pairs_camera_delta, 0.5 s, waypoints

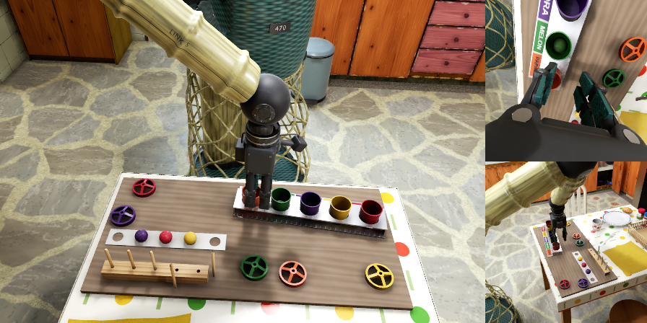R 34 63 813, -2 73 68, -14 67 -73, 43. Camera 1401, 2 -73 -68

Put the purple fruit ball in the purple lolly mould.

position x=-178 y=+37 z=-30 rotation rx=-0.2 ry=-2.0 rz=-1.8
